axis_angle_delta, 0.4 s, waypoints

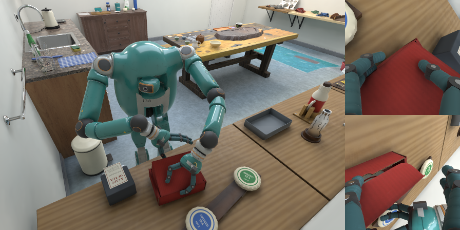R 496 5 128, 24 66 -71, 3 73 69, 126, tips 0 -76 145, 12 73 147, -12 73 147. L 630 -60 85, 19 -67 -72, -63 -65 44, 63, tips 0 36 144, 12 -36 146, -12 -53 146. Base. Camera 1027 -243 797, -73 30 -62, 36 93 2

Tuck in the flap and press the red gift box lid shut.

right position: 0.2 0.0 0.5; rotation: 0.14 -0.39 -0.91 6.0; gripper: 11.8; thumb: 0.0 1.3 0.5; index: 0.0 -0.1 0.0
left position: 0.4 -0.1 -0.8; rotation: 0.14 0.44 -0.89 7.8; gripper: 6.4; thumb: 0.0 0.4 0.1; index: 0.0 -0.2 0.0; middle: 0.0 0.8 0.0
base: 0.0 0.0 0.0
